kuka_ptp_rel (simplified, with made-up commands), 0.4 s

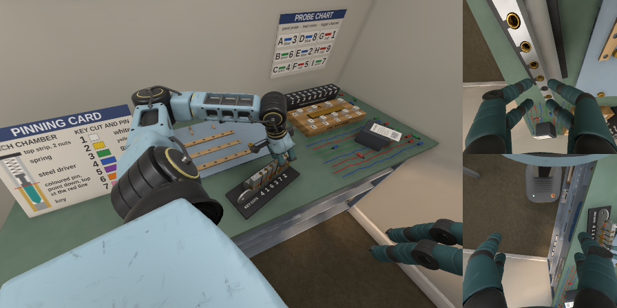R joints 128 29 -81 115 132 -98 2, 282 -43 365, 0 0 -100, 0 100 0, 112, tips 19 -66 131, 19 66 131, -19 66 131, -19 -66 131. L joints 34 82 -36 126 -106 75 120, 446 316 138, 34 -7 -94, 20 98 0, 21, tips 18 19 131, 19 -19 131, -19 -18 130, -19 18 130. Torso joints 728. Base. Head 59 47. Camera 94 70 578, 35 58 -73, 86 -51 0

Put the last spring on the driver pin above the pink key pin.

R: PTP_REL {A1 0.05, A2 -0.03, A3 0.03, A4 0.04, A5 0.04, A6 0.02, A7 0.08}
L: PTP_REL {A1 0.25, A2 8.54, A3 2.11, A4 0.29, A5 7.85, A6 -2.91, A7 -2.54}
L: GRIP(21.6)
